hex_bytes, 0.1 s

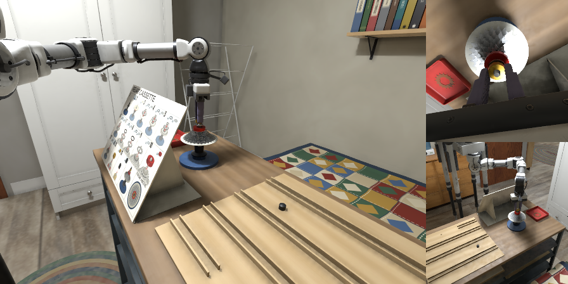R -42 206 730, 0 100 -1, 26 0 -97, 25. Base. Camera 377, 1 38 93, 100 -3 0

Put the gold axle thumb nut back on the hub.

7FF7FA8018027FB810A55800800800
